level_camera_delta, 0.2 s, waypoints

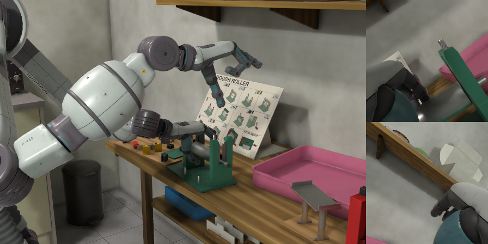R 144 231 1157, 59 76 27, 70 -65 30, 85, tips 21 -14 152, 22 129 153, 8 55 93. L 69 541 1458, 43 87 25, -76 50 -42, 59, tips 21 -19 153, 29 -98 154, 6 -98 154. Camera 1433, 0 28 96, 100 1 0

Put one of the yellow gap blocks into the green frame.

R485516531500500500489t500507501i500487502m500500500 L493465501500498500511t500507500i500494500m500494500
